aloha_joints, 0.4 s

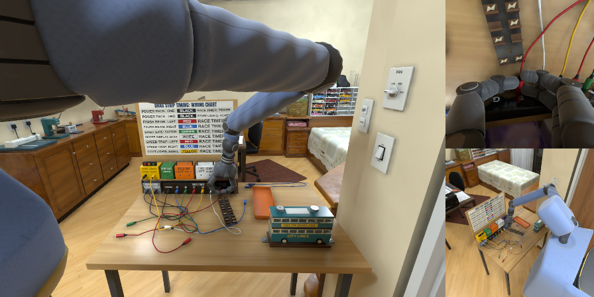R joints 91 55 -119 90 -50 7 38, 788 -440 24, 9 20 -97, 4 98 21, 2, tips 0 -13 159, 15 10 160, -15 13 161. Torso joints 794. Base. Camera -121 -425 556, 95 -4 -31, -5 -100 -2
[1.581, 0.964, -2.085, 1.567, -0.871, 0.117, 0.668, 0.02, 0.000, -0.013, 0.159, 0.015, 0.010, 0.160, -0.015, 0.013, 0.161, 0.794, 0.000, 0.000, 0.000]

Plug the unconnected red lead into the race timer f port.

[1.579, 0.968, -2.083, 1.568, -0.868, 0.113, 0.666, 0.00, 0.000, 0.002, 0.149, 0.015, -0.001, 0.154, -0.015, -0.002, 0.153, 0.794, 0.000, 0.000, 0.000]
